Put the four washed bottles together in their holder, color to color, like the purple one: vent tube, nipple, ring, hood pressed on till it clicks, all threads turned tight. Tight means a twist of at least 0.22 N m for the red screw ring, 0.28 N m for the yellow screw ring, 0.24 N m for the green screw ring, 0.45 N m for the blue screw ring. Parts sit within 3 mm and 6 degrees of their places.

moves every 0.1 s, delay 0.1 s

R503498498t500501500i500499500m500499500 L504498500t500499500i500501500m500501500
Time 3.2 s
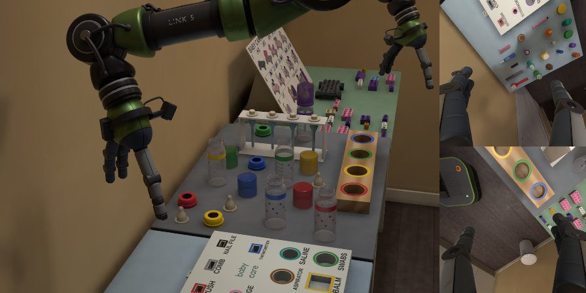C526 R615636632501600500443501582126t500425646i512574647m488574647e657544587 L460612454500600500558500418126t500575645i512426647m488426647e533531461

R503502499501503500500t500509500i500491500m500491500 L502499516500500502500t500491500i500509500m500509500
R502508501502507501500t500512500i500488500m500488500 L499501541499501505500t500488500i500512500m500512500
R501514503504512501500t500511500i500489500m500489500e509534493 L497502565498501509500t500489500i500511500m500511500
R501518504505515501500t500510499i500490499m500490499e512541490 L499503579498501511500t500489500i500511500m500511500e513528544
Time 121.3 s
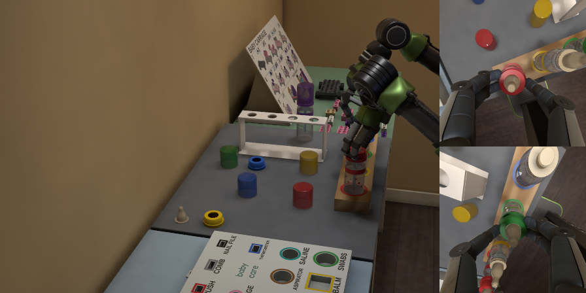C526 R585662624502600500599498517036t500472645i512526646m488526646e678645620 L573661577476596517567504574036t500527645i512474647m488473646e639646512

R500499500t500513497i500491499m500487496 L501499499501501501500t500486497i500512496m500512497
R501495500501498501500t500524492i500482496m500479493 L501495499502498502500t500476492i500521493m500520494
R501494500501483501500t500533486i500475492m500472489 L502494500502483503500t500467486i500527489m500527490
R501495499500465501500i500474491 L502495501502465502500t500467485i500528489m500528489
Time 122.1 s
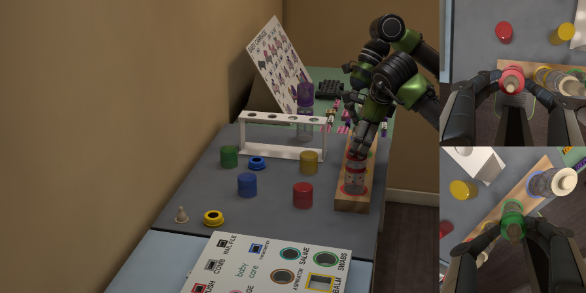C526 R586660624500600502576498565035t500474644i512526647m488526646e674646620 L573660577469595502519504598035t500525645i512474646m488473646e643645507

R499505500499460500500 L500499503501443501500
R500509500499481500500 L500500503501446501500
R501508499499510500500 L500504502501461502500
R501506499500534500500 L501508500500481502500
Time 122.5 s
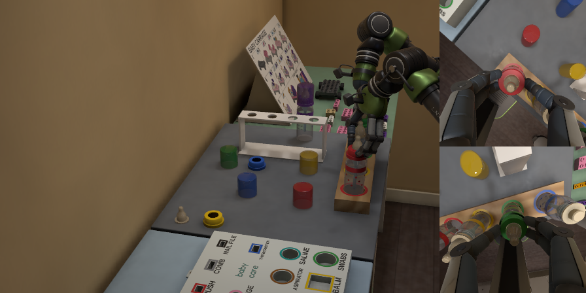C526 R585662624500600502544499590035t500474644i512526647m488526646e667646621 L573660578473595483458504591035t500525645i512474646m488473646e639646507

R501505499500550500500 L501508499500510501500
R501505500499556500500 L501506497500533500500
R501505500499558501500 L501505497500549500500
R500504500499556501500 L501505496500555500500
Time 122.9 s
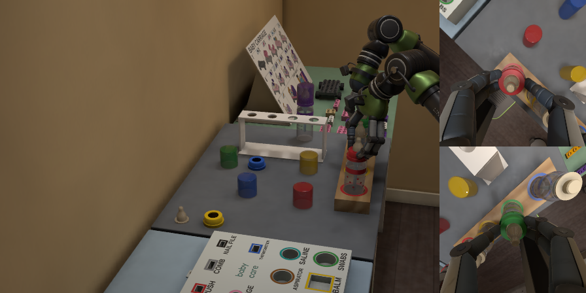C526 R585662624501600502582498557035t500474644i512526647m488526646e673646620 L573661578471595486467504594035t500525645i512474646m488473646e639645507

R500500500499541501500 L500505497500558500500
R500495500499520501500 L500504498501558500500
R499495500500491501500 L499504498501559500500
R499495500500468501500 L499503498501556499500
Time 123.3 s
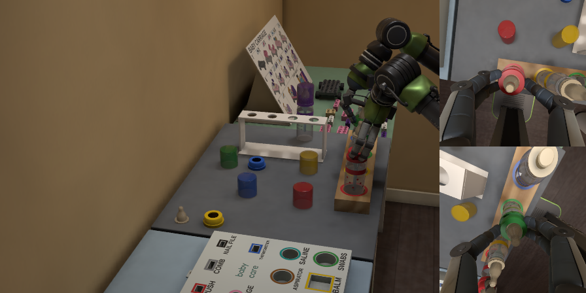C526 R586661624502600501598498519034t500474644i512526647m488526646e678645620 L573662577468595505529505596035t500525645i512474646m488473646e644645505

R499497500500452501500 L500499498501541499500
R500499500500445501500 L500495499501520499500
R500499500500443501500 L501494501501491500500
R500500499499445501500 L501494502501468500500
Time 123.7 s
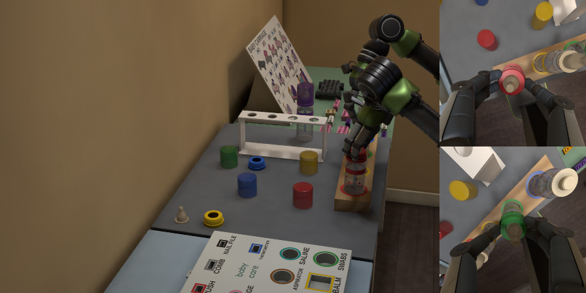C526 R585661624501600502576498565034t500474644i512526647m488526646e674646620 L573661577473595518565504576035t500525645i512474646m488473646e641646511

R500503499499460501500 L503497502501452500500
R501508499499481501500 L503498502501446501500
R501508499499510500500 L502499503501444501500
R501506500499534500500 L501498503501443501500
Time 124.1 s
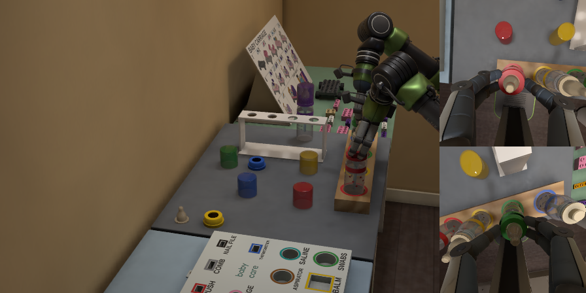C526 R585662624499600502544499590035t500474644i512526647m488526646e667646621 L573660577468595502519504598034t500525645i512474646m488473646e644645507

R500505500499550500500 L500499503501443501500
R500505501499556500500 L499500503501446501500
R500505501499558501500 L499504503501461501500
R500504500499556501500 L500508501501481501500
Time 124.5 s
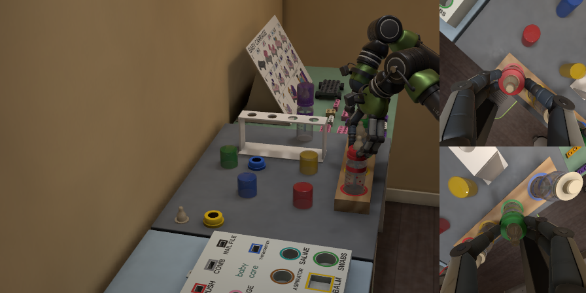C526 R585662624501600502582498557035t500474644i512526647m488526646e673646620 L573660578473595483458504591034t500525645i512474646m488473646e640645507

R500500500500541502500 L500508499500509501500
R500495499500520502500 L501506497500533501500
R500495499500491501500 L501505497499549500500
R500495500500468501500 L501504497500556500500
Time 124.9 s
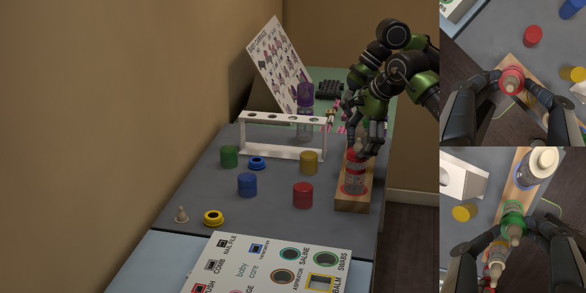C526 R585662624501600501598498519035t500474644i512526647m488526646e678645620 L573662578471595486467504594035t500525645i512474646m488473646e640645506

R500497500500452501500 L501504497500558500500
R499499500499445501500 L500504497501558500500
R499499499499443501500 L500504497501559500500
R499500499500445501500 L499503497501556500500
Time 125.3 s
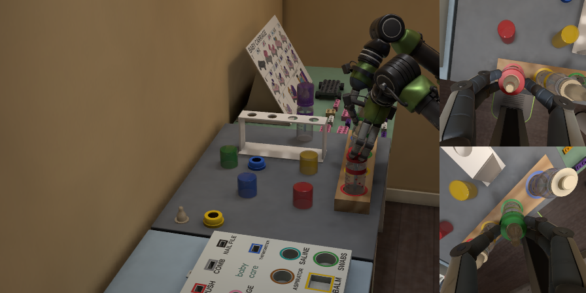C526 R586661624501600502576499565035t500474644i512526647m488526646e674646620 L573662577468595505529505596035t500525645i512474646m488473646e644645505

R499504499500460501500 L499499498501541499500
R500509500500481500500 L500494499501521499500
R500508500499510500500 L501494501501492500500
R501506500499534500500 L502494502501468500500
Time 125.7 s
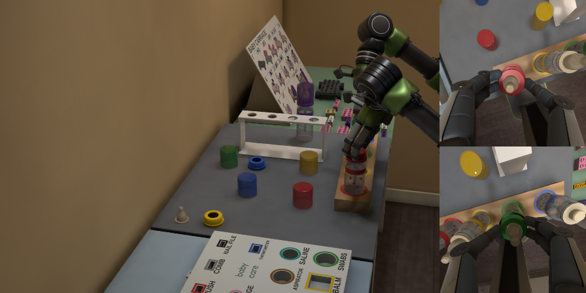C526 R585662624499600502544499590035t500474644i512526647m488526646e667646621 L573661577474595518565504576035t500525645i512474646m488473646e641646511

R502505500499550500500 L503497502500452500500
R501505500499556500500 L502498502501446500500
R500505500499558501500 L500499503501444501500
R500505500499556501500 L500499503501443501500
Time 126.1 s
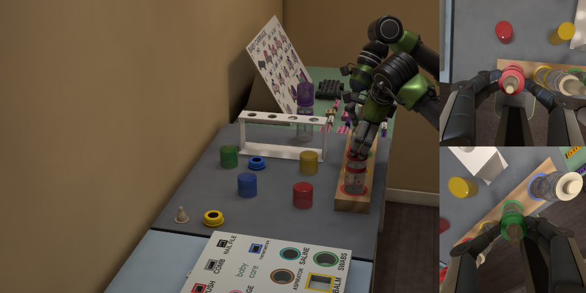C526 R585662624501600502582498557035t500474644i512526647m488526646e673646620 L573660577469595502519504598034t500525645i512474646m488473646e643645507

R500505500499541502500 L500499504501443501500
L499499504501446501500
L499503503501461501500t500471489i500527489m500528489
R500504500500503501500 L499508502500478501500t500471488
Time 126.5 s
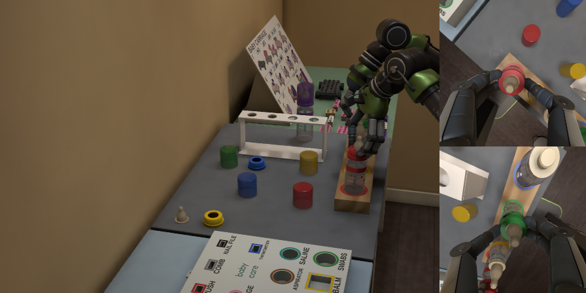C526 R585662625501600501598499518035t500474644i512526647m488526646e678645620 L573660578473595484458504591034t500525645i512474646m488473646e640645507

L500514500t500471489
L500517499500500501500t500476491i500523491m500524491
L501516499500514500500t500477492i500522492m500523492
L502515498500528500500t500471488m500523494
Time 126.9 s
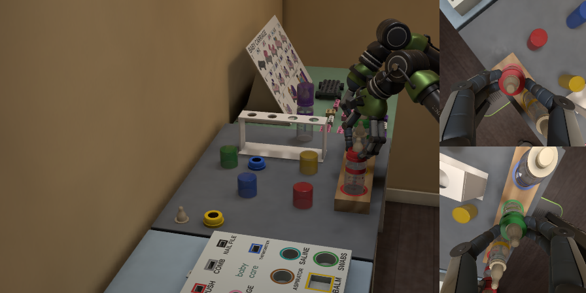C526 R585662624501600502599498517035t500474644i512526647m488526646e678645621 L573662578473594481448503585035t500526645i512475646m488473645e638646508

L502514497500540499500t500467485i500525492m500525493
Rt500530487i500472489 L501514496500545499500t500466484i500526491m500527493
L500514497500546499500
L500514497500547499500m500528492
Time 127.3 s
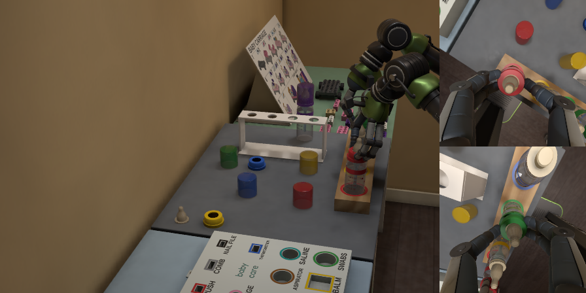C526 R586662624501600502599499517035t500474644i512526646m488526646e678645620 L573662578468594492486504599035t500525644i512473646m488472645e642645504

L500514497500547499500
L500513497500548499500
L499513497501549499500
L499513497501547499500
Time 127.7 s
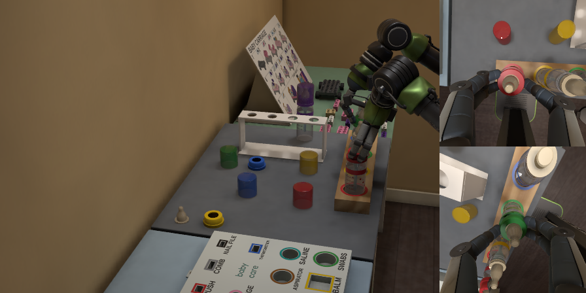C526 R586662624501600502599499517035t500474644i512526646m488526646e678645621 L574662577468594507536505593035t500524644i512473646m488472645e644645506

L499513497501535498500
hold
hold
hold
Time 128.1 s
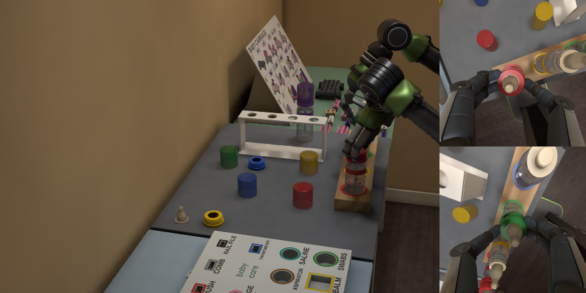C526 R586662624501600501599499517035t500474644i512526646m488526646e678645621 L573662577472594518565505576035t500524644i512473646m488472645e642646510

hold
R498499500500501500500 L500507500
R498495499501498499500 L501502501
R498495499501483499500 L500497501
R499495499501465500500 L500494501501499499500
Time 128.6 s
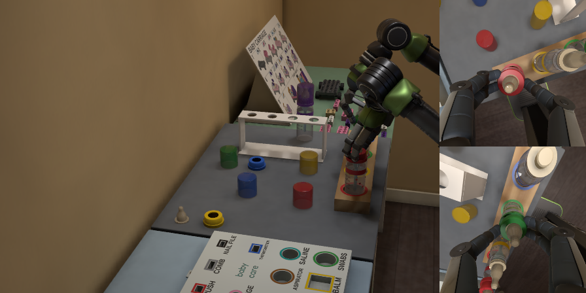C526 R585662624502600502599498517035t500474644i512526647m488526646e678645621 L574662577473595518566505575035t500524644i512473646m488472645e641646511

R500497499500451501500 L501494501501484500500
R501498499500445501500 L502495502502466500500
R501499499500443501500 L503497503501451500500
R501500499500445501500 L502498503502445501500
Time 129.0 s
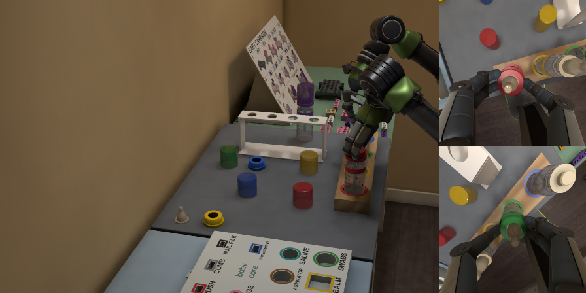C526 R585661624501600503581497558035t500474644i512526647m488526646e673646620 L573661577471595513555505584034t500524644i512473646m488472646e642646510

R500504500499460501500 L500499503502444501500
R500509500 L500499503502444501500t500472488i500526491m500527491
R500514500499492500500 L499499503502443501500t500473489m500526492
R501517499500500500500 L500500503501446501500t500478492i500521494m500521494
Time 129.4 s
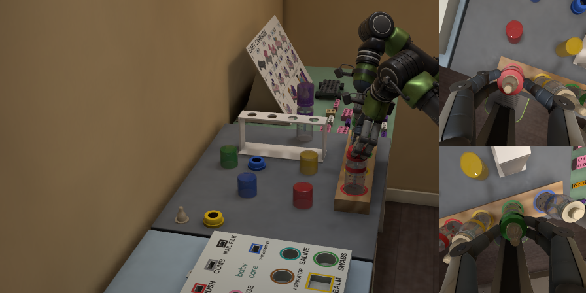C526 R585662624499600503544498590035t500474644i512526647m488526646e667646621 L573661578469595494495505600034t500524644i512473646m488472646e642645505

R501516499500513500500 L500504502501460502500t500477491i500522493m500523493
R500516500499527500500t500532485i500473490m500473491 L500509502501478501500t500476491
R500515501498538499500 L499514501
R500515501498543500500 L498517501500501500500
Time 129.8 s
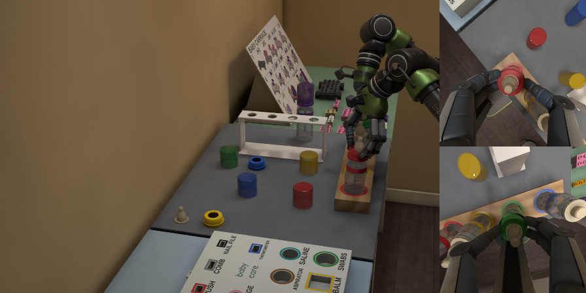C526 R585663624499600504552497586035t500474644i512526646m488527645e669646621 L573661578474595481449504586035t500524644i512473647m488472646e638646508

R500515501498544500500 L499517500500514500500t500473489i500525492m500525492
R500515502498544500500 L500516499500528500500t500470487i500527491m500527492
R500515502498544500500 L501515498500539499500t500468485i500528490m500528492
R500514501498542501500 L500515497500545499500
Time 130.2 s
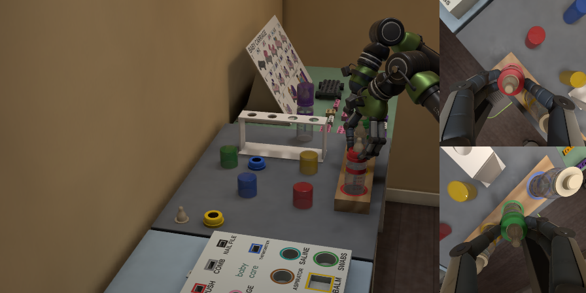C526 R585663624501600504585497553035t500475643i512527646m488527646e675645620 L573662578472594483457503590035t500524644i512473646m488472645e639645507

R500508500498531501500 L500515497500547499500
R500502500 L500515497500549499500
R499497500499509501500 L501515497500549499500
R499494500499501502500 L500514497501549499500
